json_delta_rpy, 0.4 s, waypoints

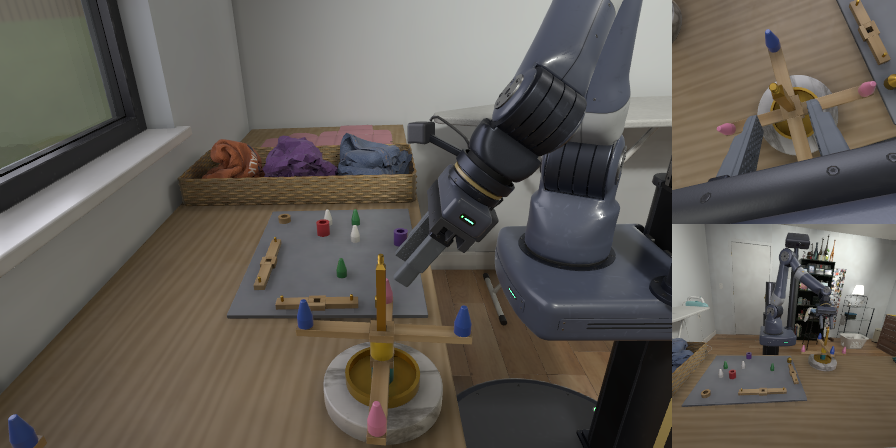R 379 284 227, 57 -6 -82, -10 -100 0, 46. Camera 422 775 524, 8 -89 -44, -100 -6 -5

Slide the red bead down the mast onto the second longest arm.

{"arm": {"position": {"x": 89.4, "y": -29.5, "z": 129.5}, "rotation": {"roll": -0.4, "pitch": 0.1, "yaw": -7.9}}}
